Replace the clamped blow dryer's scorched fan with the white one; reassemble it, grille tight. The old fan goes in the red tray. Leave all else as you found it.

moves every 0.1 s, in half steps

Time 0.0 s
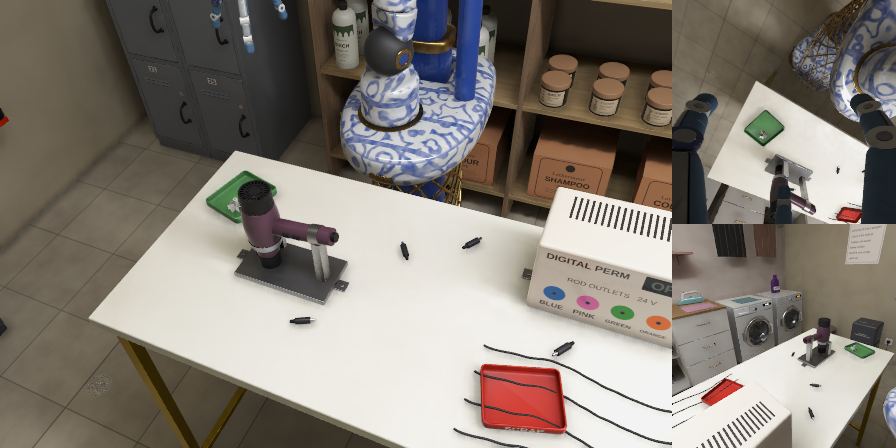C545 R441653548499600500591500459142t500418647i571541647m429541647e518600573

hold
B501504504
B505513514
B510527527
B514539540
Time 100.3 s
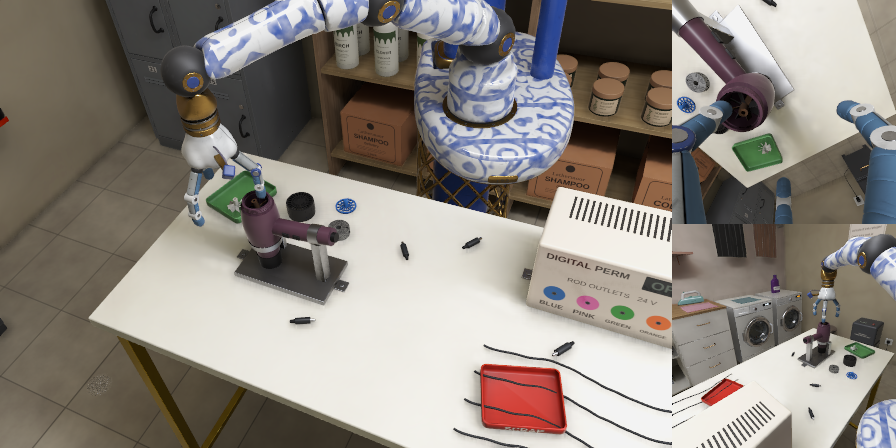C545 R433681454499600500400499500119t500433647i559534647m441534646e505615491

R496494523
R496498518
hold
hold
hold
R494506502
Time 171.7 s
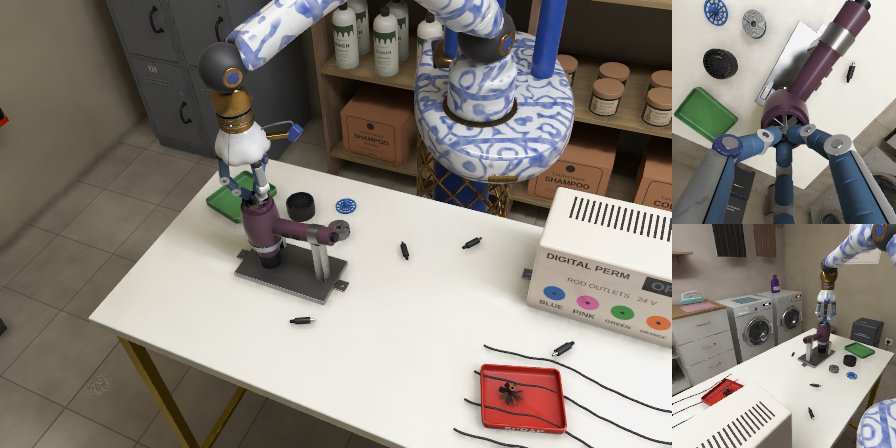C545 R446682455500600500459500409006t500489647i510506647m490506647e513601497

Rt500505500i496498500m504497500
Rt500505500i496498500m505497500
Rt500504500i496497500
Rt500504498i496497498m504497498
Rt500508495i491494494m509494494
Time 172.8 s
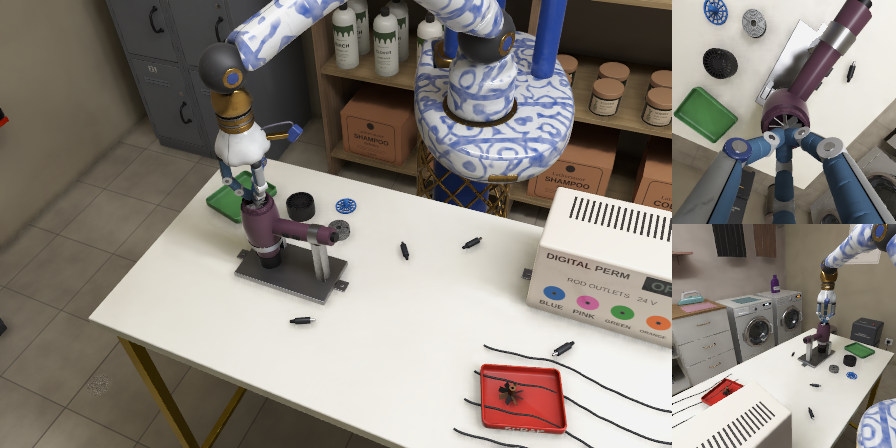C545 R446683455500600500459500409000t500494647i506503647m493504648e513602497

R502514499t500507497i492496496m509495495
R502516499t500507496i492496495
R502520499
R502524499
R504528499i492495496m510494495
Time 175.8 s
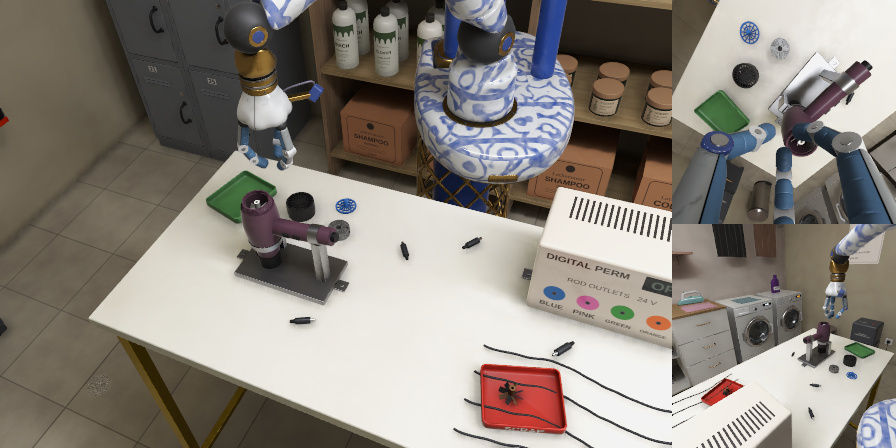C545 R458672467499600499475499403022t500481646i516509646m483509646e524590506

R575498575501468497500
R576514572501468497500
R565542561502472499500
R553568551502476499500
R541586540501480497500
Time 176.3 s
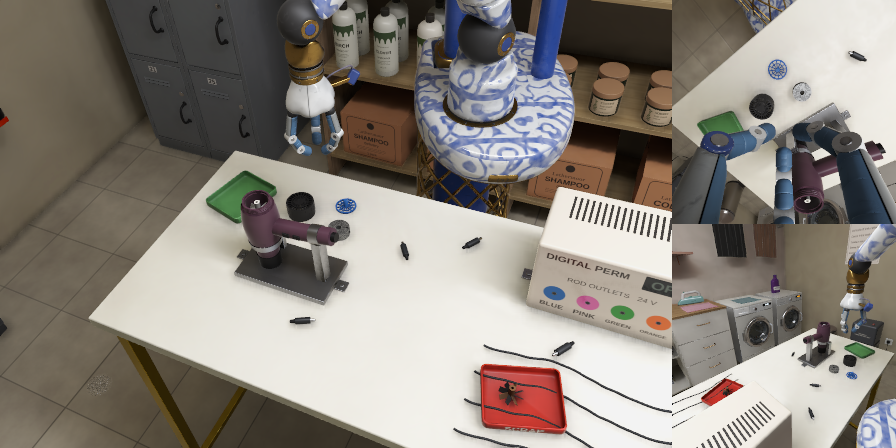C545 R475683484499600500501500400022t500481646i516510646m483509646e537581518

R533596532501482497500
R529598527500482500500
R528596528500484500500
R527584526500486500500
R523570521500490500500
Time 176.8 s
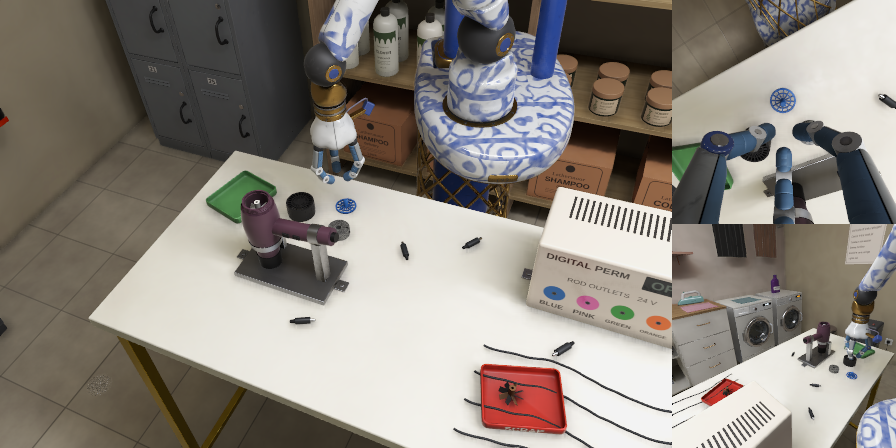C545 R482708491500600500516500401022t500481646i516510646m483509646e530584515

R516546513500492500500
R510528509
R504514505
hold
hold
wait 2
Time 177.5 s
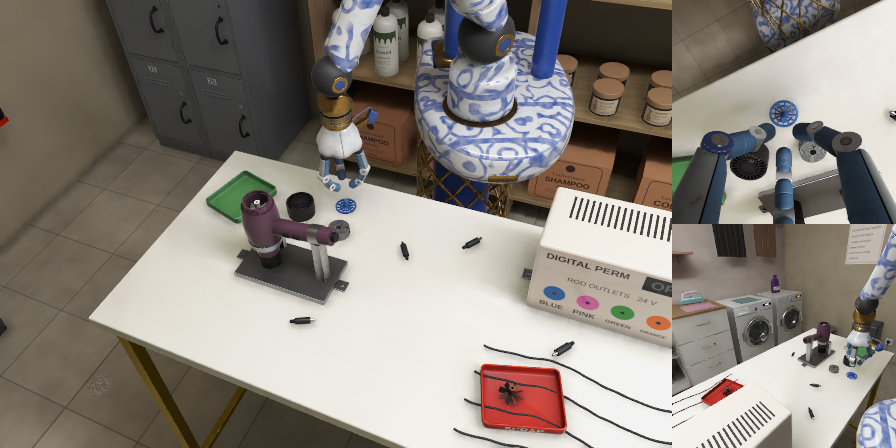C545 R484714493500600500519500402022t500481646i516510646m483509646e527586514

R500500500
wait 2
R501510502
R501522502
R500536500
R502544499
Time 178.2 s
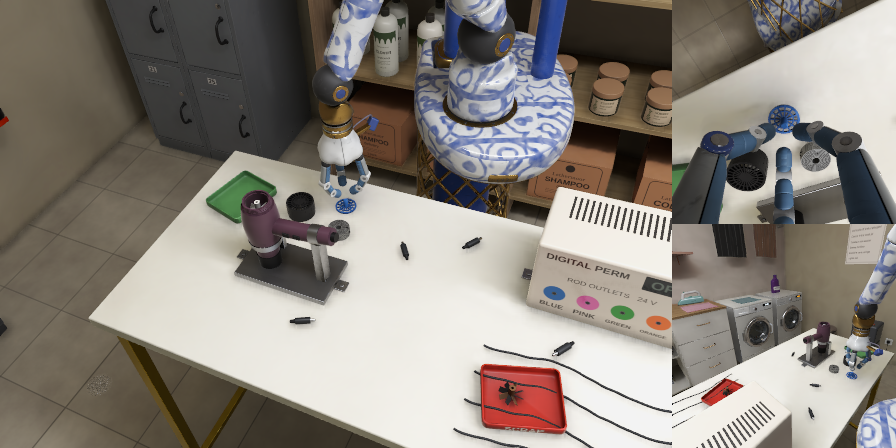C545 R484720493500600500519500402022t500481646i516510646m483509646e524588512

R502542499
R500536500
R501530502
R501524502
R500512500
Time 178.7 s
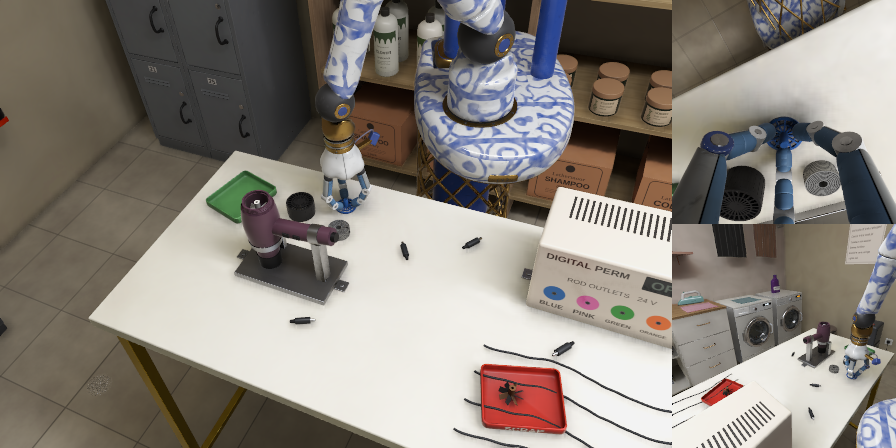C545 R484728493500600500519500402022t500481646i516510646m483509646e517593509

hold
hold
Rt500503500i498499500m502499500
R500500500t500505500i496498500m504498500
hold
Rt500505500i496498500m504498500
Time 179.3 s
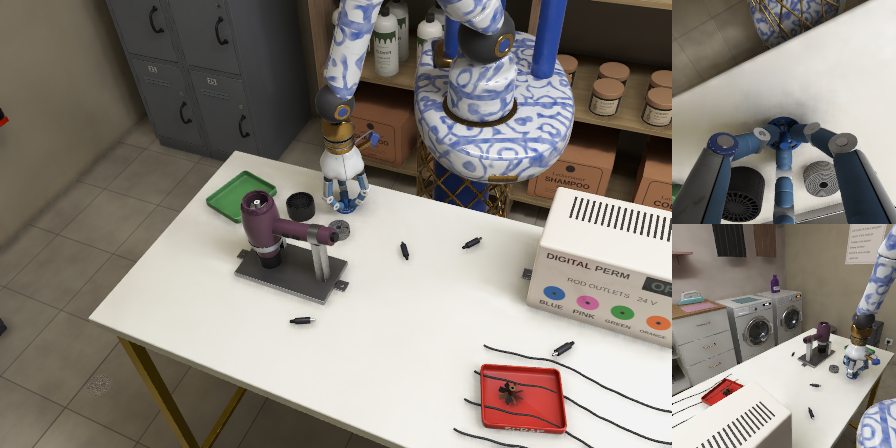C545 R484728493500600500519500402014t500486647i513508646m487508647e517593508

Rt500505500i496498500m504498500
Rt500505500i496498500m504498500
Rt500505500i496497500m504497500
Rt500500499i496497500m500499500
Rt500503498i497498498m503498498
Rt500505497i495497496m506496496
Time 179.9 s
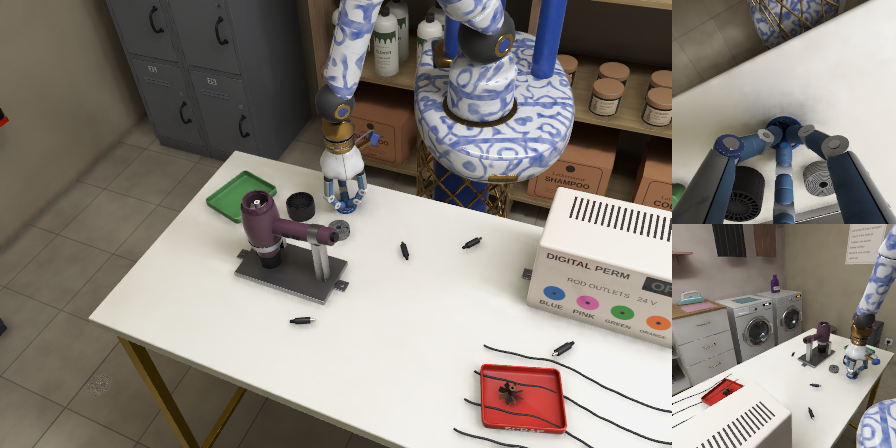C545 R484728493500600500519500402007t500489647i509505647m489506647e517593508

hold
Ri496498498m505497498
Rt500504498
Rm505497497
hold
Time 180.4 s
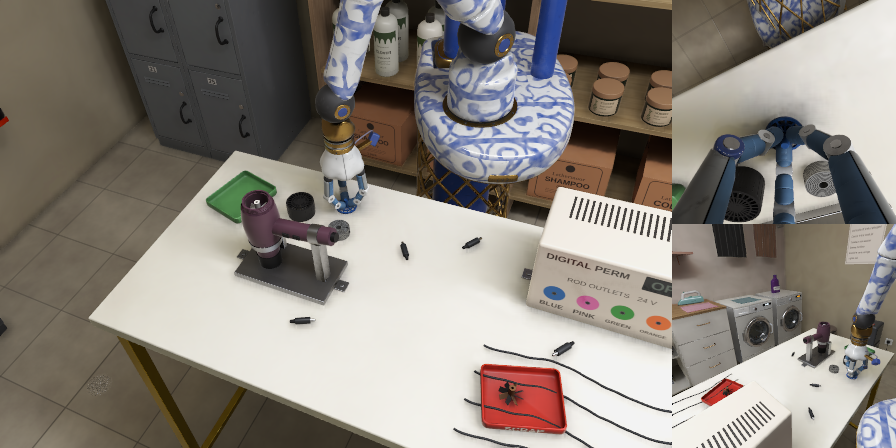C545 R484728493500600500519500402006t500490646i510506646m490506647e517593508

R500498500i495497497
R500488500
R500474500
R500454500
R497436497
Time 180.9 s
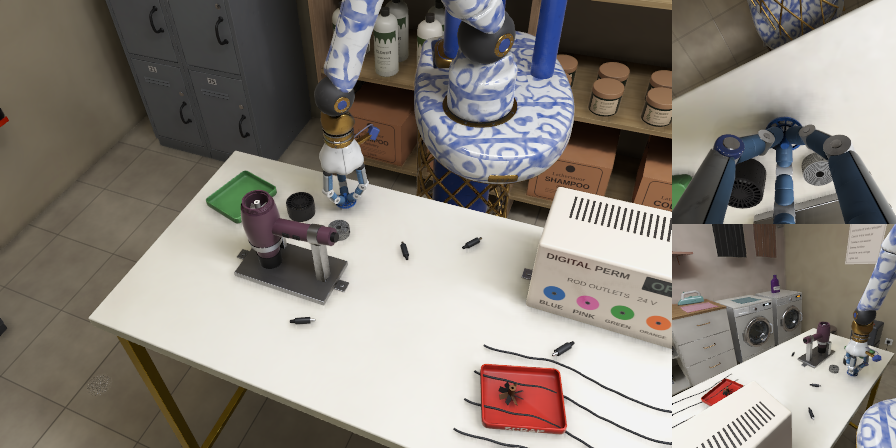C545 R484723493500600500519500402006t500490646i509506646m490506646e521590511

R490420489
R480412480
R471406473
R467402468
R463402465
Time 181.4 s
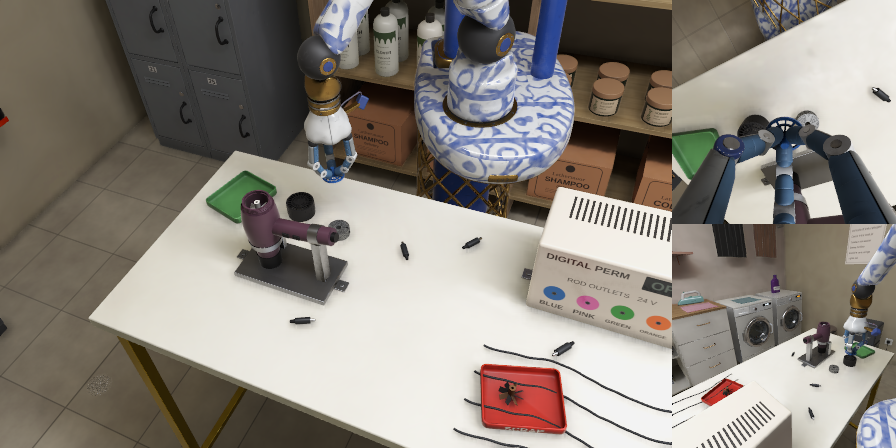C545 R479699487500600500519500402006t500490646i509506646m490506646e533583516

R460404461
R452414452
R442432441
R429458430
R422478422
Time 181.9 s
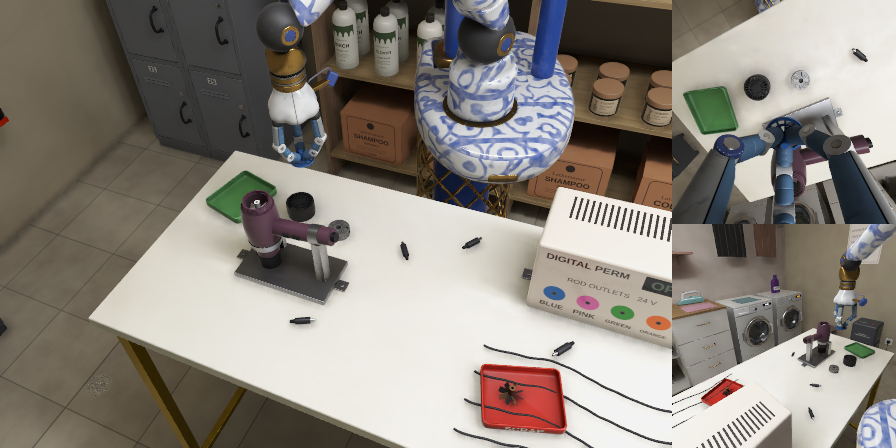C545 R465678474500600500519500402006t500490646i509506646m490506646e529586512

R421492420
R425498425
R437504438
R453510454
R473518474
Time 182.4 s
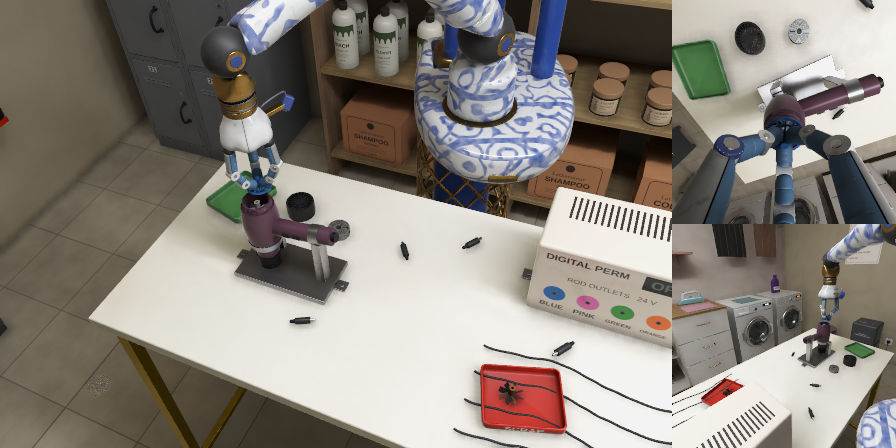C545 R448677456501600501519500402006t500490646i509506646m490506646e514599500

R490522489
R497516499
R500506500
hold
hold
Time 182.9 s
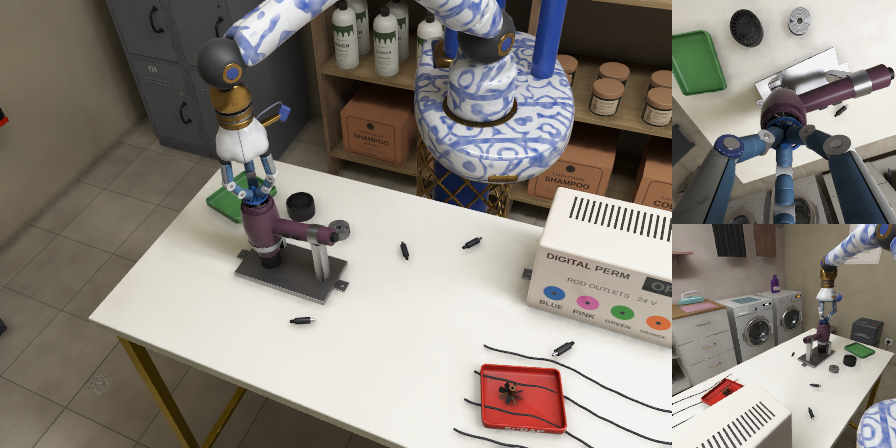C545 R447680455500600500519500402006t500490646i509506646m490506646e512601499

R501506502m505496497
R501510504
R501510502
R500508500
R500508500
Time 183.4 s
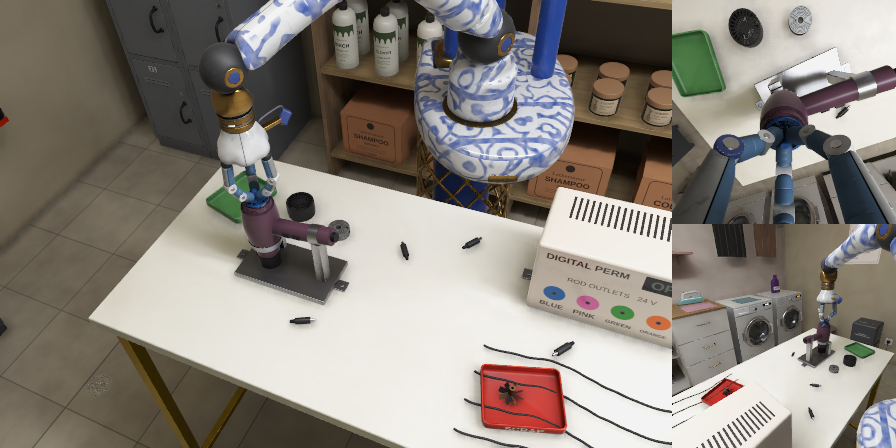C545 R447683455500600500519500402006t500490646i509505646m490506646e512601499

R500506500
R500506500
R500506500
hold
hold
Rt500503499i496499498m504497498
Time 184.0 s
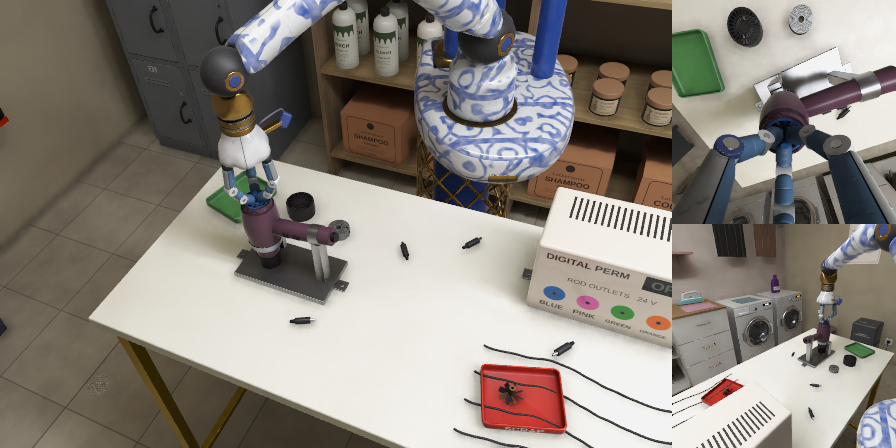C545 R447684455500600500519500402006t500490646i509506646m490506646e512602498

R500498500t500501500i499500500m501499500
Rt500499500i501500500m499500500
R500498500t500499500i501500500m499501500
Rt500498499i502501499m498501499
R500498500t500497500i502501500
Rt500493500i505503500m495503500
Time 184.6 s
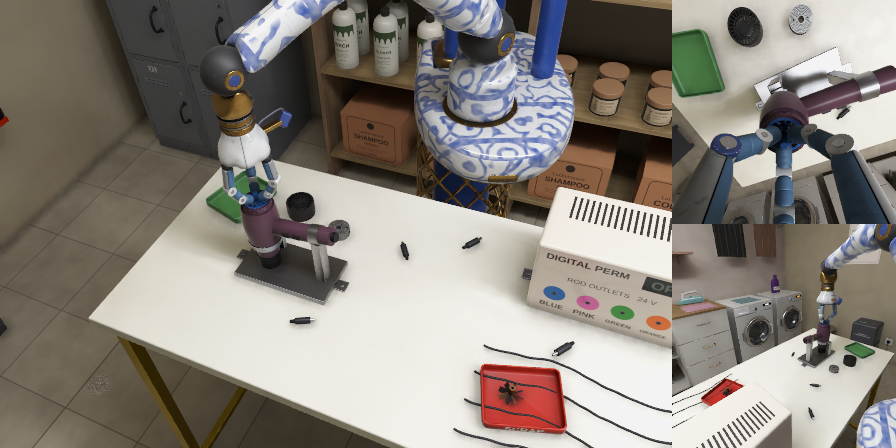C545 R447684455500600500519500402011t500488646i511507646m488507646e512602498

Rt500493500i505503500
Ri505503500
R500498500
R500490500
R500480500t500497500i503502500m497502500
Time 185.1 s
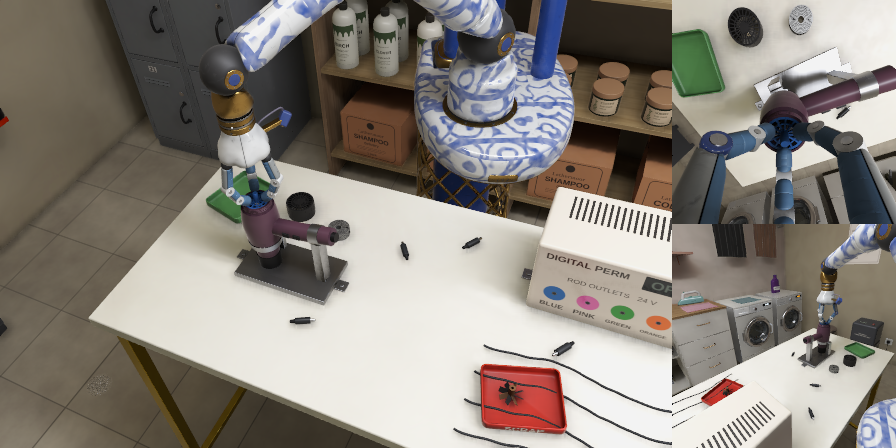C545 R447683455500600500519500402023t500481646i517510646m483510647e512601499

R500466500t500491500i507504500m492504500
R499458498t500486500i512507500m488507500
R499462498t500487500i512507500m488507500
R499474498
R500486500
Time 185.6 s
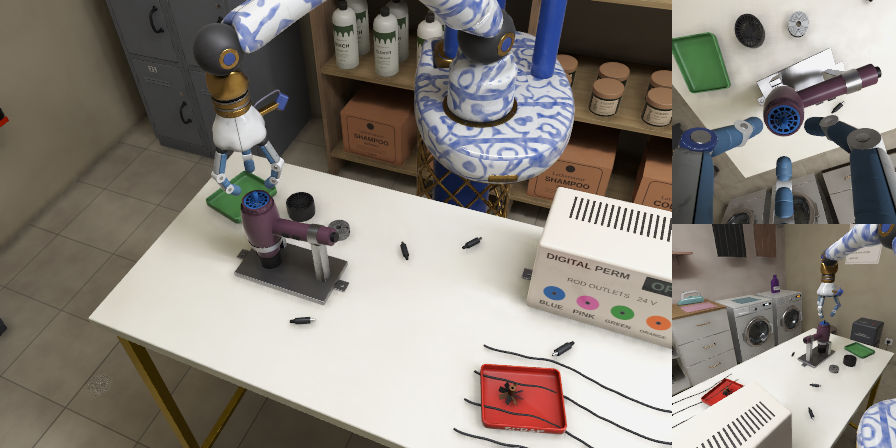C545 R447674455500600500519500402052t500466646i529517646m471517647e513600499

hold
hold
hold
R510498505500492500500
R524496512500484500500
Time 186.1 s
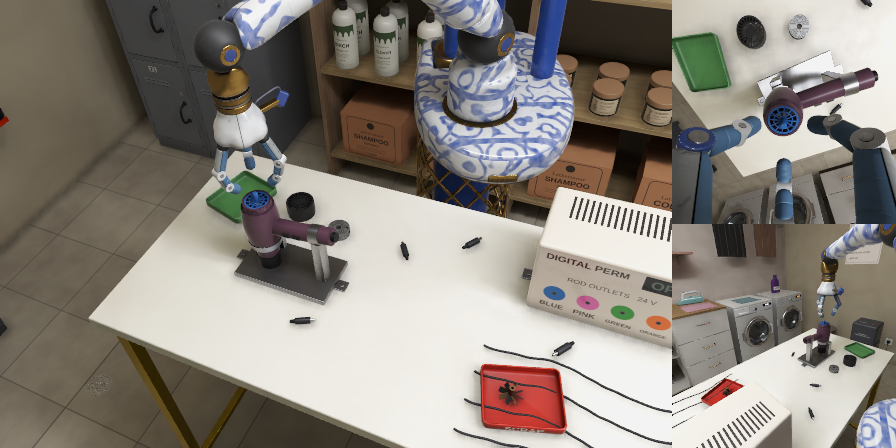C545 R448673455500600500522500403055t500465646i531518646m469518647e514599500

R540490521500476500500
R551488528500470500500
R558488530500466500500
R559488532500464500500
R557494532500462500500
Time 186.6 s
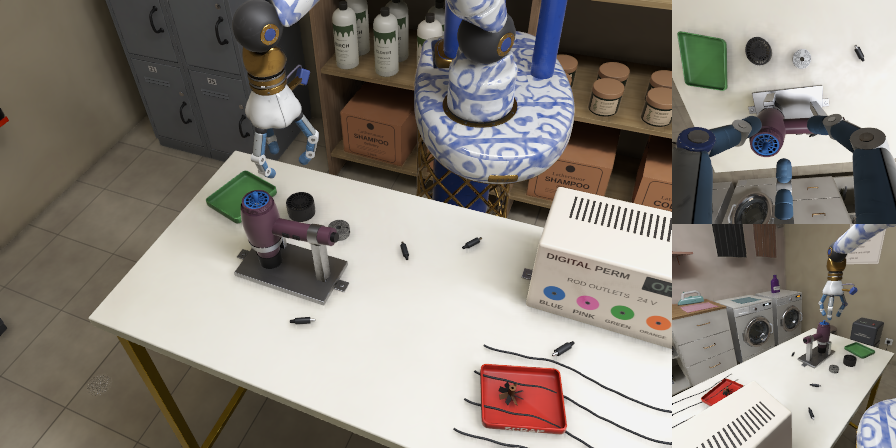C545 R460671462499600500547500412055t500465646i531518646m469518647e525589508

R556506530501464497500
R553530527501464497500
R547556523502466499500
R537580520500470500500
R527600516499472498500
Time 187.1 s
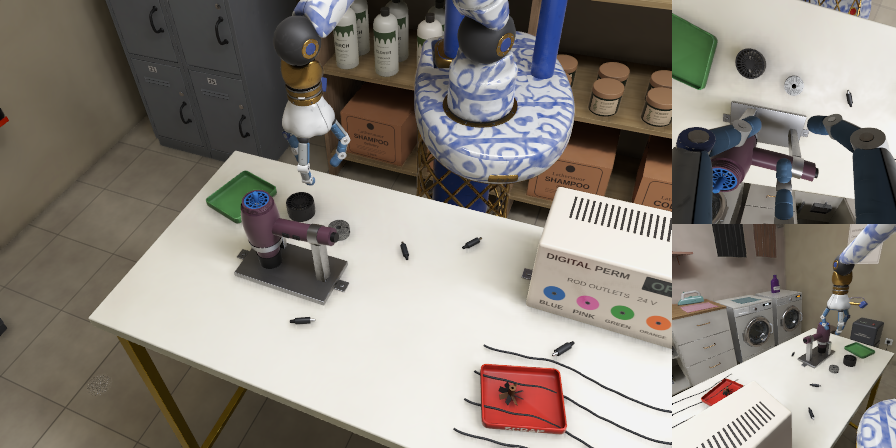C545 R474685470500600500574500433055t500465646i531518646m469518647e531584514

R524608512499474498500
R522606513500476500500
R522594513501480502500
R519580510500482500500
R513558506500486500500
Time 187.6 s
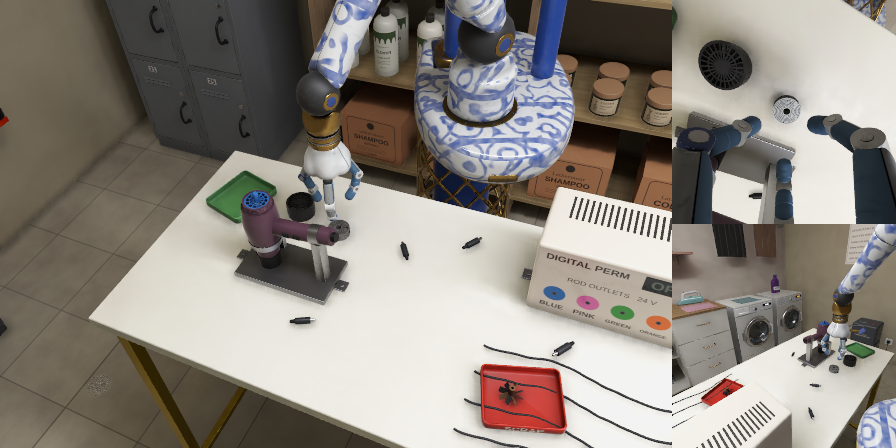C545 R479710473500600500586500450055t500465646i531518646m469518647e523589509

R508536504500492500500
R504514500
R503504501
hold
hold
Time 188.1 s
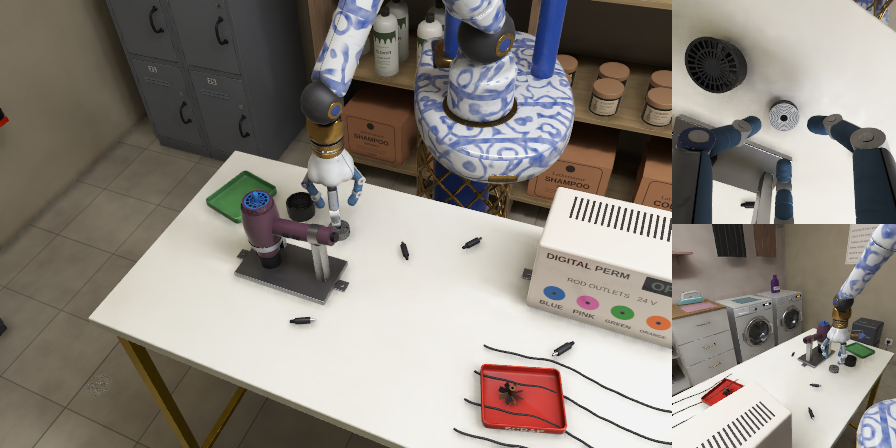C545 R480714473500600500587500451055t500465646i531518646m469518647e521591508

R498510501
R498522501
R501536502
R501544502
R501542502
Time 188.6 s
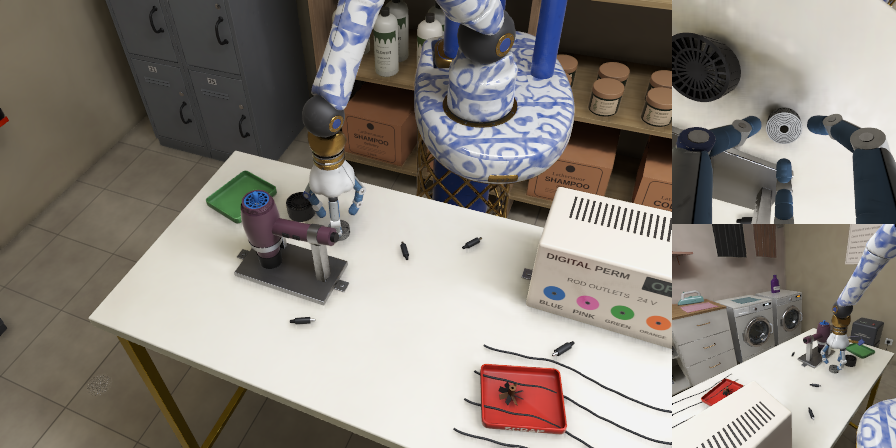C545 R480722474500600500587500451055t500465646i531518646m469518647e517594505

R500536500
R500530500
R500524500
R500512500
hold
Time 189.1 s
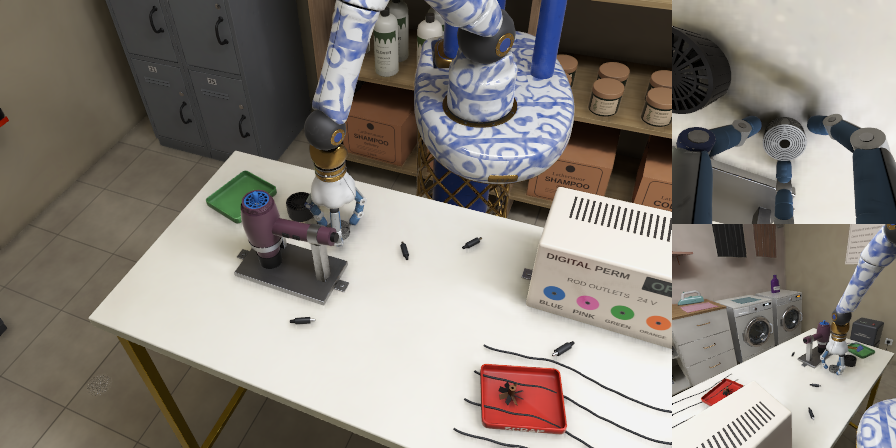C545 R480728473500600500587500451055t500465646i531518646m469518647e513598503

R500500500
Rt500505500i496498500m505497500
Rt500510500i491495500m510494500
Rt500510500i491494500
Rt500503499i496498499m504498498
Rt500504498i494496498m506496497
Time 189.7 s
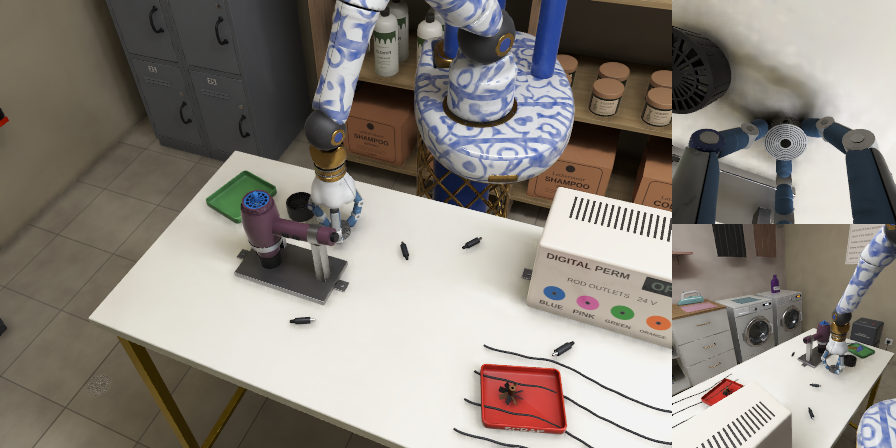C545 R480728473500600500587500451040t500472647i525514647m476514647e513598502

hold
Rt500506499i493496498m507496498
hold
Rt500505499
hold
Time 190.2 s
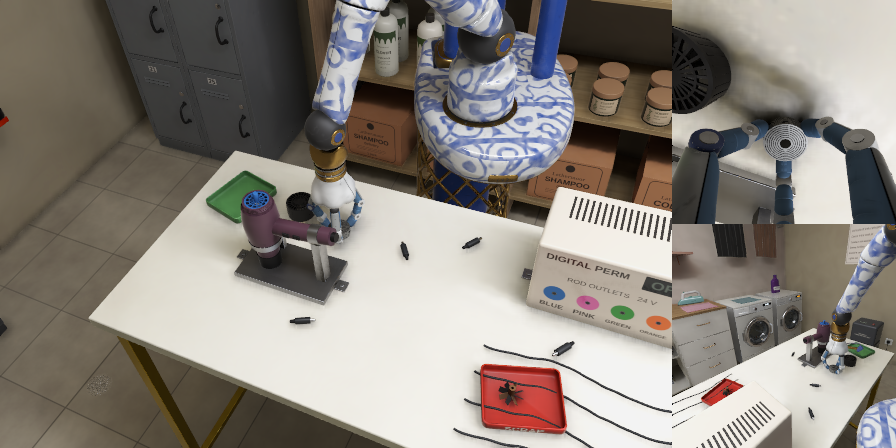C545 R480728473500600500587500451039t500473646i525514646m476514646e513598502

hold
R500486500
R500472500
R500450500
R497430499
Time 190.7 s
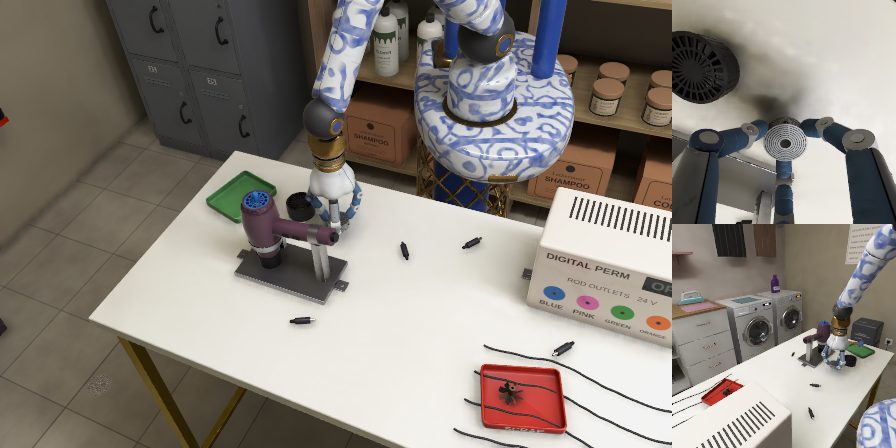C545 R480720473500600500587500451039t500473646i525514646m476514646e516595505

R490414495500498500500
R484404491
R479396489500496500500
R475392486
R473390484500496500500
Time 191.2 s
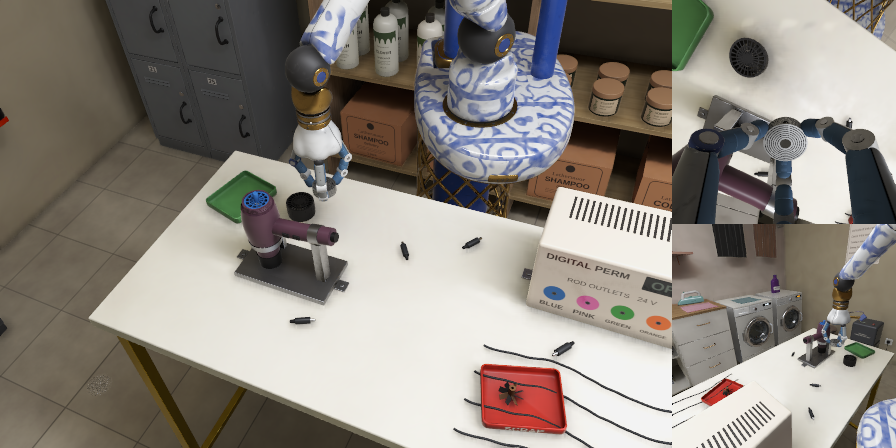C545 R475693471499600500589500454039t500473646i525514646m476514646e527586513

R468392482501494497500
R452406473501494497500
R430426462500496500500
R412458452500496500500
R407484449500496500500
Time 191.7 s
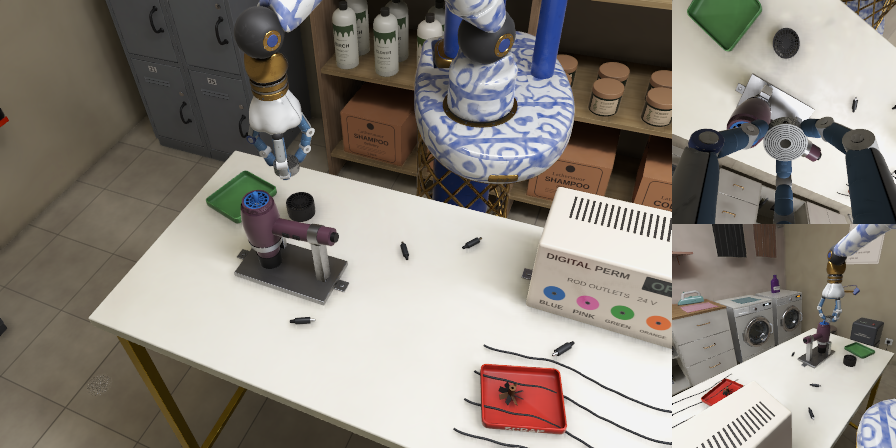C545 R459673461500600500591500458039t500473646i525514646m476514646e522589511

R415502455500496500500
R434510465
R460520479i493498498m506496498
R483526489499498503500
R497516497
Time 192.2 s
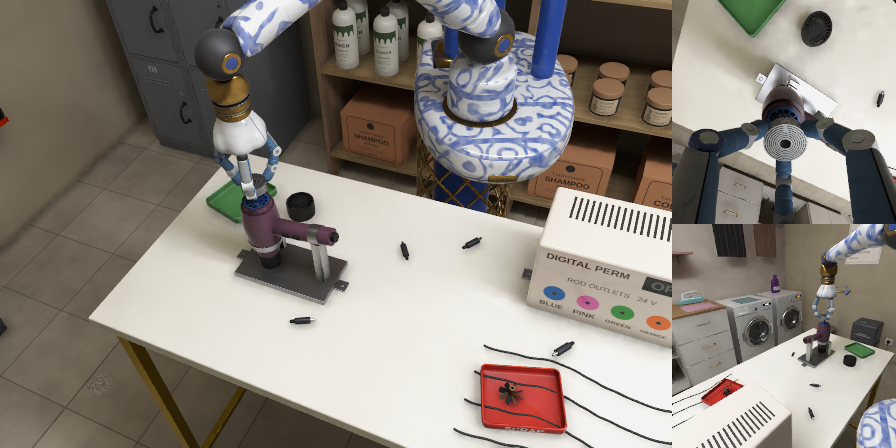C545 R447677455500600500592500460039t500473646i524515646m476513646e510601503

hold
hold
hold
R500506500
R497514499
R497516499
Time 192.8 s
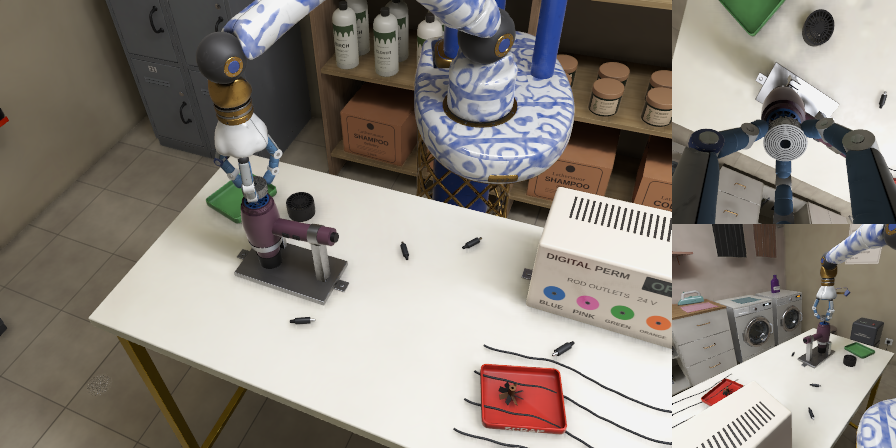C545 R447678455500600500592500460039t500473646i524515646m476513646e510601503

R500516500
R501516502t500505498i494496498m507497498
R500516500
R500514500
R502512499
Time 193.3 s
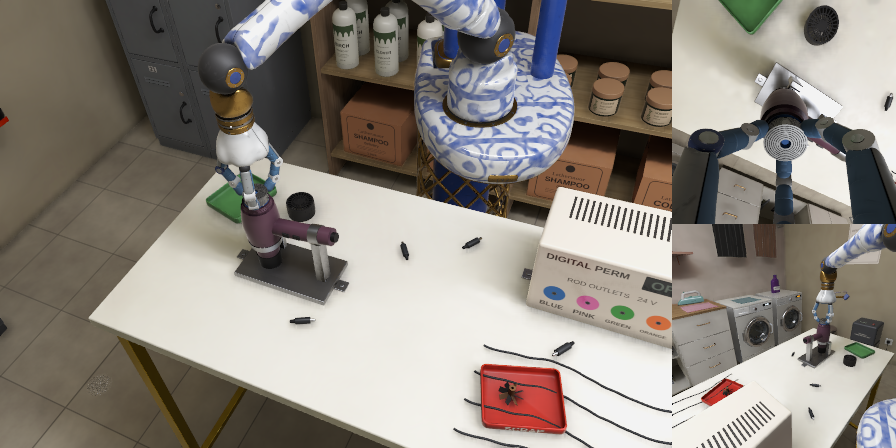C545 R446683455500600500592500460039t500473646i524514646m476514646e509602502

hold
R500502500
R500502500
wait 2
Rt500504499i495498499m504498499
Rt500501500i498499500m502499500
R500500500t500499500i501500500m499500500
Rt500499500i501501500m499501500
Rt500498500i502501500m498501500
Rt500498500i502502500m498501500
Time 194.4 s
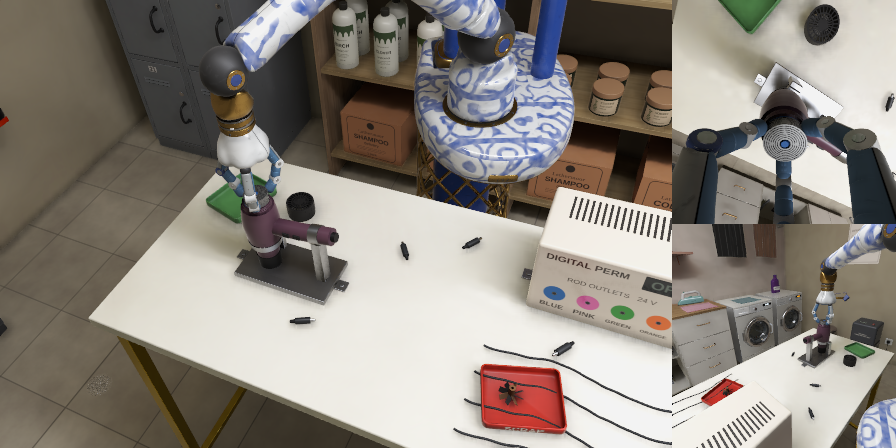C545 R446684455500600500592500460043t500471646i526514646m474514646e509602502

Rt500494500i505503500m495503500
Rt500493500i505503500m494504500
hold
hold
Ri501501500
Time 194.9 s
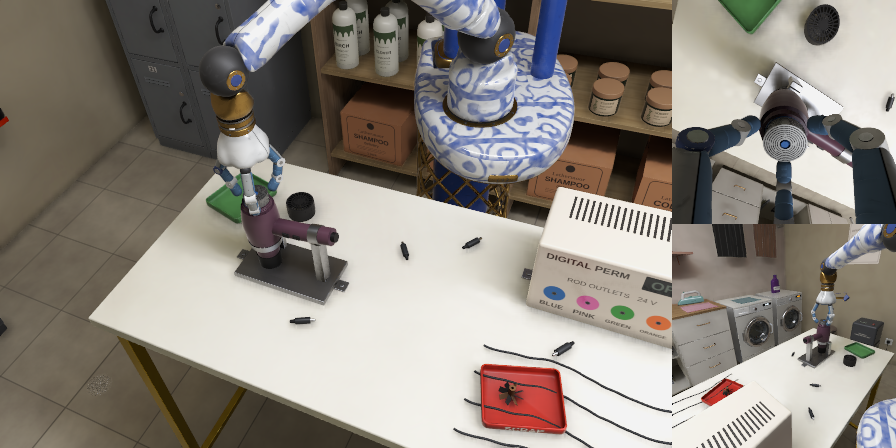C545 R446683455500600500592500460057t500463646i531518646m468518647e509602502

R500498500
hold
R500498500
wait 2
R500488500t500497500i503502500m498501500
R500474500t500493500i506504500m494503500
R501456502i506503500
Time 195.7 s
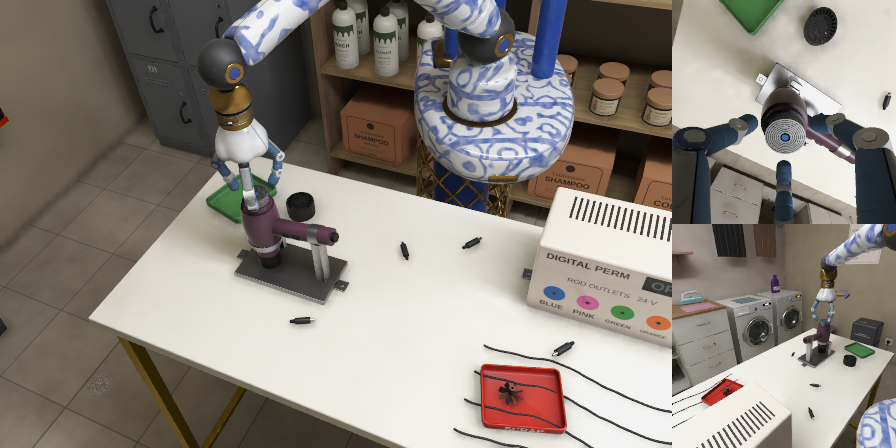C545 R446681455500600500592500460062t500461646i534520646m466519647e509601503

R503446507
R514454531
R524470559499496498500
R533486584499494498500
R536502596500494500500
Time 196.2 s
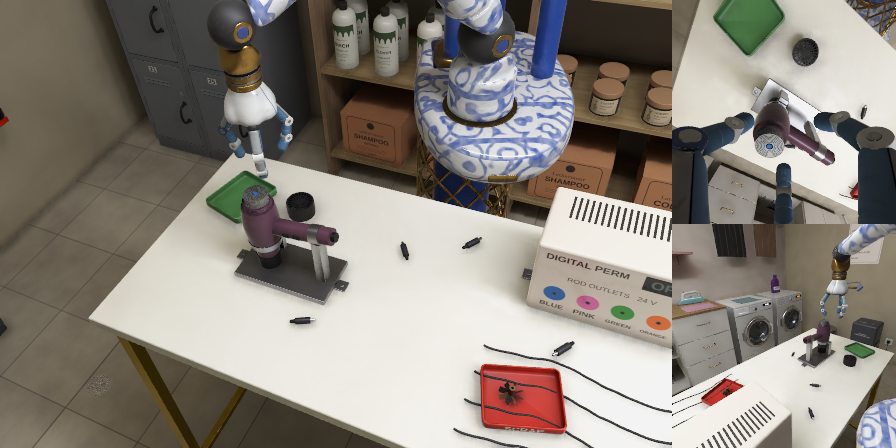C545 R452671469500600499593500462070t500457646i538521646m462521646e516592511

R536532591502494499500
R531560578
R523584556502496499500
R516596537
R512604527500498500500
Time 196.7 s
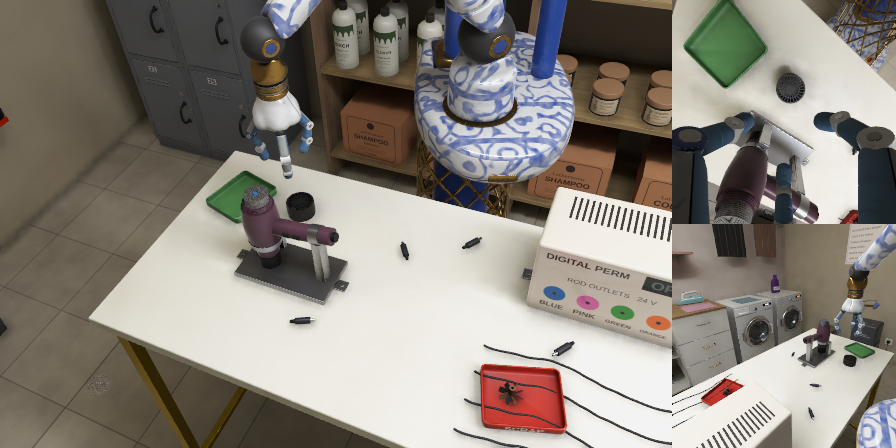C545 R458691485500600500594500466071t500457646i538521646m462521646e521588518

R510604526500498500500
R510592522
R509578518500498500500
R507554514
R503534509
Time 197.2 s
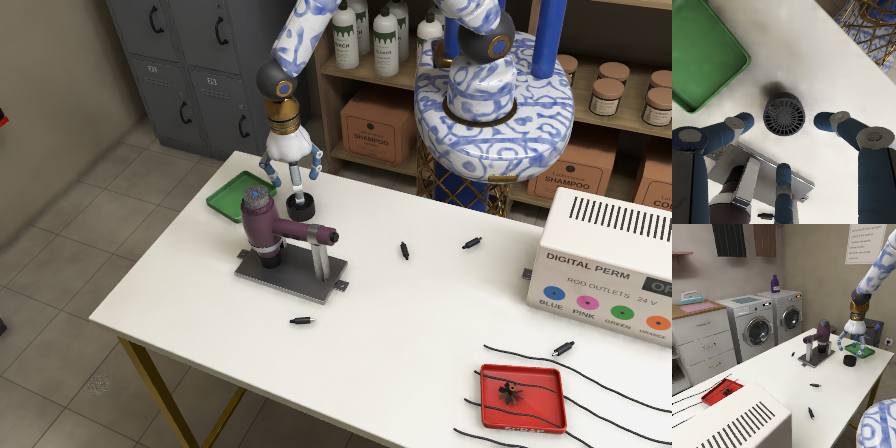C545 R460712490500600500594500467071t500457646i538521646m462521646e512594517

R501514504
hold
hold
R500510500
R501522502
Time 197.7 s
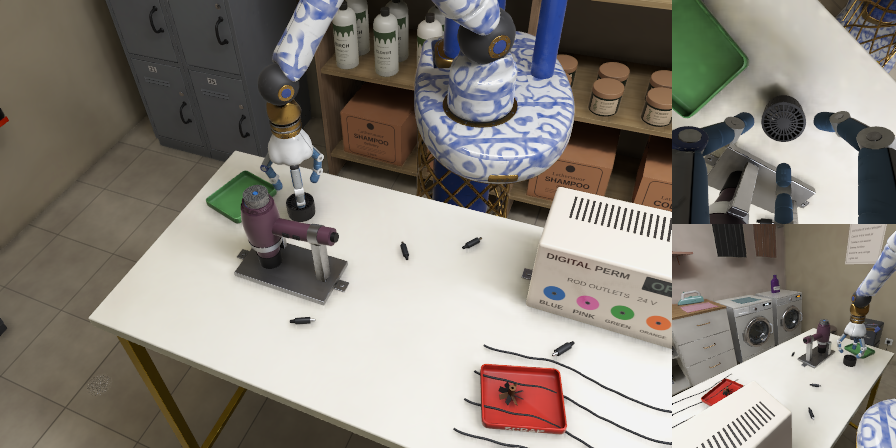C545 R460715490500600500594500467071t500457646i538521646m462521646e511595516

R499534503
R499542503
R498542501
R500536500
R500528500
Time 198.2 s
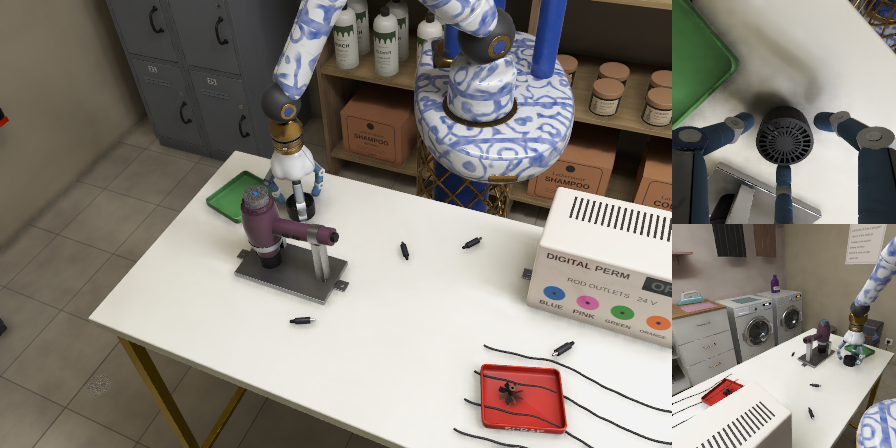C545 R459725491500600500595500467071t500457646i538521646m462521646e505600514

R503522501
R500512500
R500504500
hold
Rt500503500i498499500m502499500
Rt500508500i493496500m507496500
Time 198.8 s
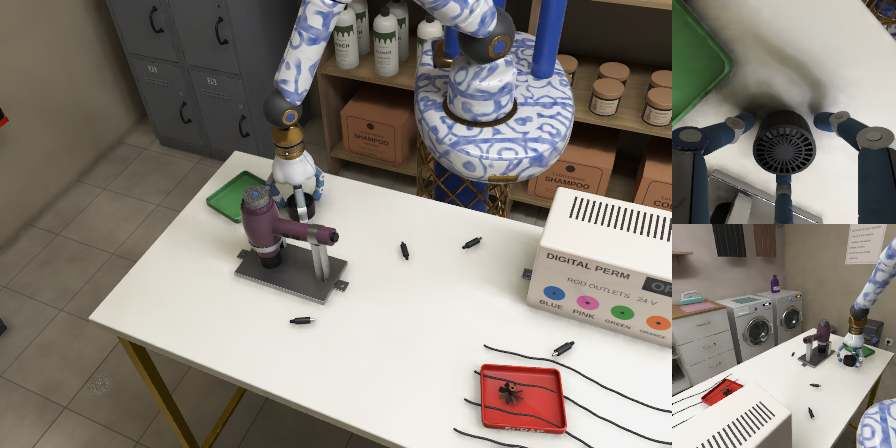C545 R459727491500600500594500467069t500458646i537521646m463521647e504601514

Rt500512500i490494500m510494500
Rt500505500i496498500m504498500
Rt500509498i488494497m512494497
Rt500521492i473485488m527485488
Rt500532484i460477475m540477475
Rt500533484i460477474m541477474
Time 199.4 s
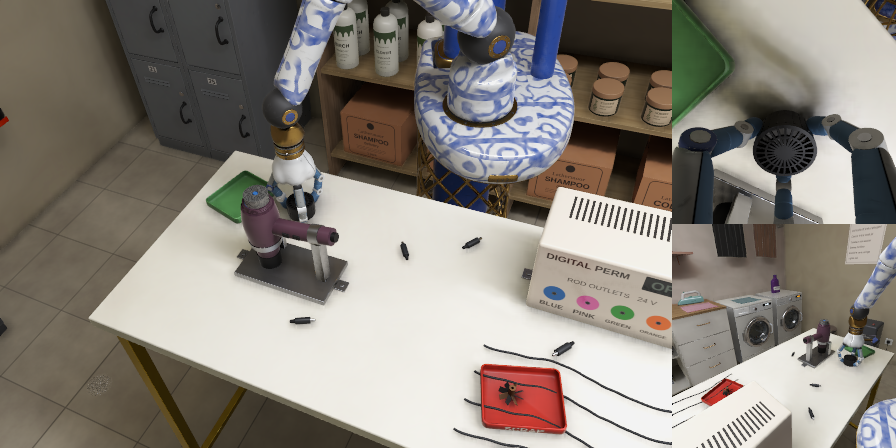C545 R459727491500600500594500467052t500468645i530517646m470517646e504601514

hold
Rt500531485
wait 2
R500490500
R500476500
R500456500500498500500
R499440498
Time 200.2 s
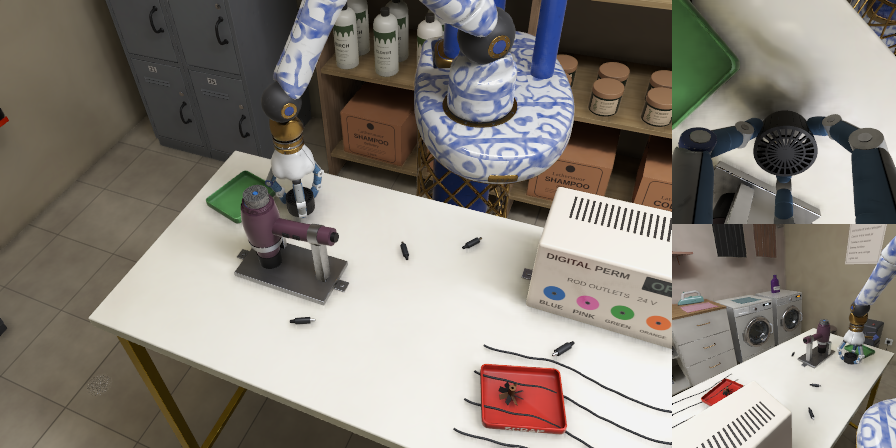C545 R459722491500600500595500468051t500468645i530517646m470517646e506599515

R498426494500492500500
R496418489500486500500
R493408481502478499500
R489402476502474499500
R488400474499472498500
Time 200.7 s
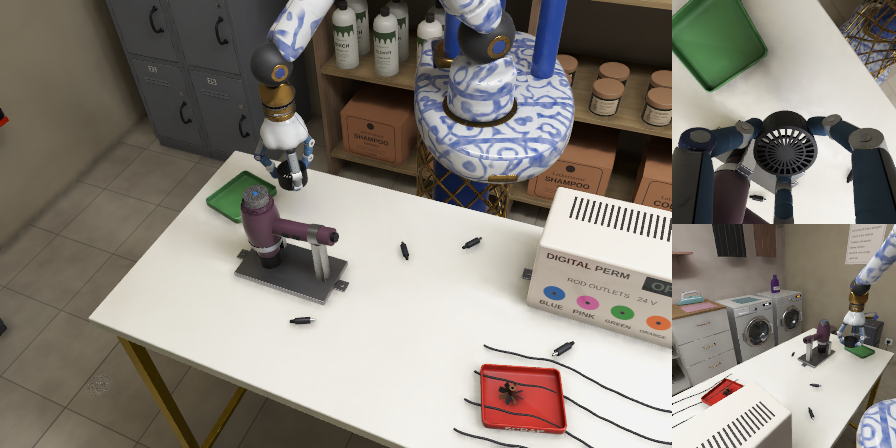C545 R458699487499600500598501482051t500468645i530517646m470517646e516590519

R488400474499470498500
R488404468500468500500
R484412457500468500500
R477432438499468498500
R470456424499468498500
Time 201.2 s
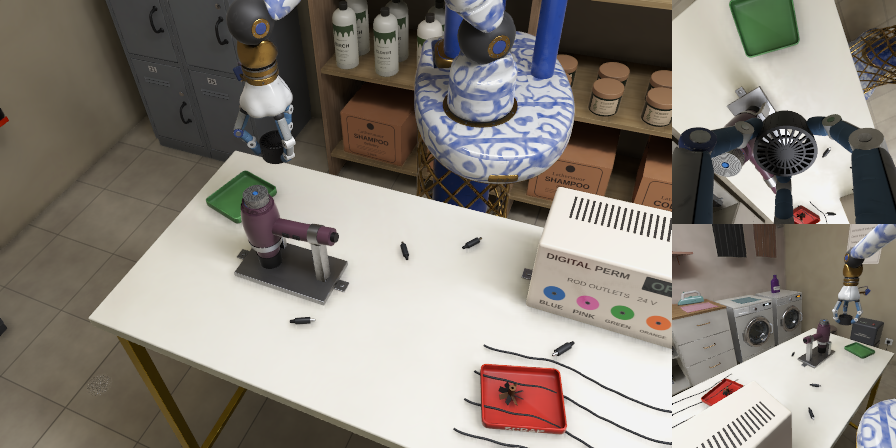C545 R455675477500600500599500511051t500468645i530517646m470517646e519589519

R465482413500468500500
R467496410500470500500
R471506423498476501500
R479512444498484501500
R489518470498490501500
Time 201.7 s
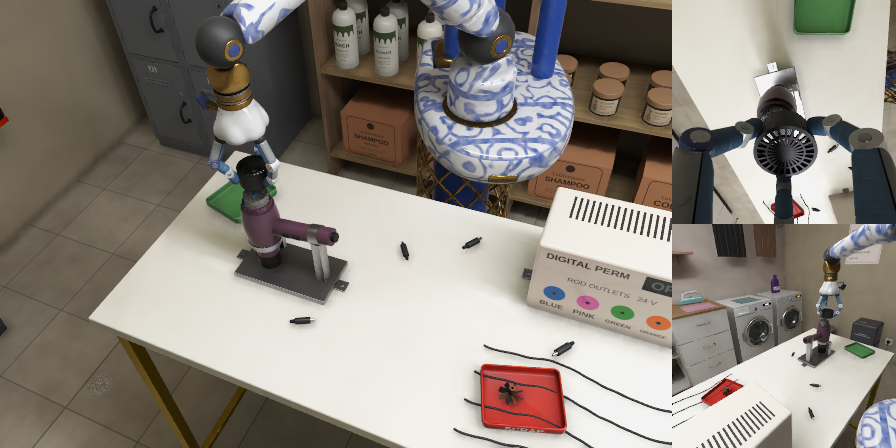C545 R447673456500600500594500534051t500468645i530517646m470517646e508600508

R498520488
R499514498
hold
hold
hold
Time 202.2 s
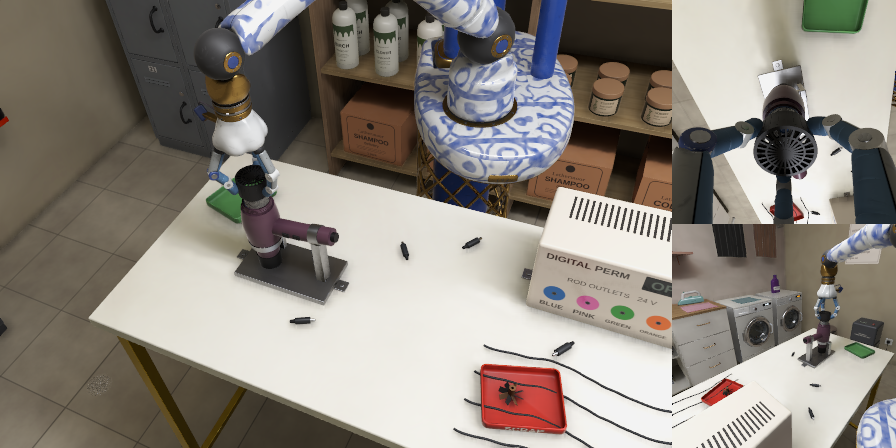C545 R447676455500600500593500536051t500468645i530517646m470517646e507601507

R498506501
R498516501
R498522501
R500524500t500530486i460478475m541478474
R500520500
